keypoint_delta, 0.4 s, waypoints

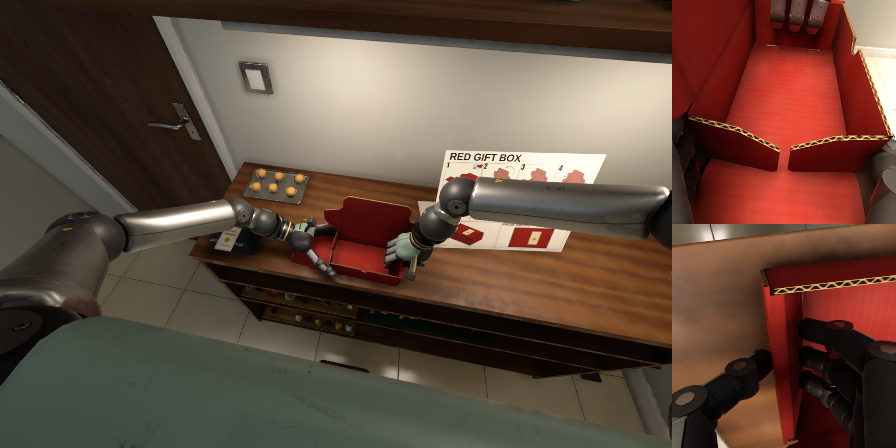R 186 669 330, -14 99 9, -96 -15 21, 16, tips 0 -16 142, 23 19 145, 0 18 146, -23 17 146. L 1 675 372, 89 43 -15, -17 1 -98, 122, tips 0 75 145, 23 -69 148, 0 -65 147, -23 -66 148. Base. Head 11 55. Camera 707, 0 82 57, 100 0 0

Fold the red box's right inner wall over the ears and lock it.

R516501496458495509491495502t500511497i500495499m500489497r500489497 L501501500503499517496500484t500492503i500505502m500506501r500504501 B500500500 E499499
